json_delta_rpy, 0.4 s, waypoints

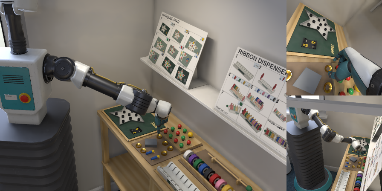R 321 -578 68, 0 -1 -100, 99 10 -1, 25, tips 15 19 125, 15 75 126, 6 43 74, -10 40 66, -21 39 60. Base. Camera -1242 -598 1160, 87 6 -49, 8 -100 1

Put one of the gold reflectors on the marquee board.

{"arm": {"position": {"x": -1.3, "y": -6.0, "z": -25.2}, "rotation": {"roll": 0.1, "pitch": -0.2, "yaw": 16.6}, "thumb": {"thumb_x": 0.1, "thumb_y": -0.1, "thumb_z": 0.0}, "index": {"index_x": -0.3, "index_y": 0.3, "index_z": 0.3}, "middle": {"middle_x": -0.1, "middle_y": 0.0, "middle_z": -0.6}, "ring": {"ring_x": 0.0, "ring_y": 0.0, "ring_z": 0.1}, "little": {"little_x": 0.3, "little_y": 0.0, "little_z": 0.1}}}
